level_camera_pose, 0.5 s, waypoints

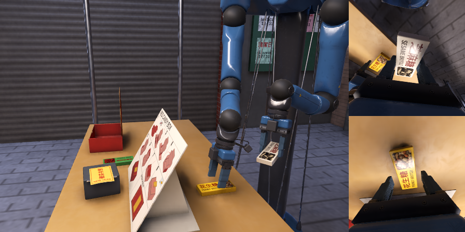R 156 455 823, -17 99 -4, 27 0 -96, 74. L 352 356 846, -11 99 -13, 76 0 -65, 55. Base. Camera 502, 0 26 97, 100 -1 0
R539614456483599496527500404074 L588589461489599487576500435055 B500500500

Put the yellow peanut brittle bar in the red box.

R539621456483599496526500403074 L588589461489599487576500435052
